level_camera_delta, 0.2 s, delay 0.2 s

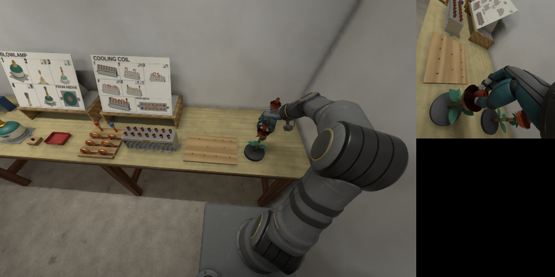R 255 513 459, 1 100 0, -67 0 74, 16, tips 13 23 105, 20 51 106, 5 53 105. Camera 731, 0 79 61, 100 0 0

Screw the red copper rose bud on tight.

R500500500500523500484t501511497i499497498m500496499
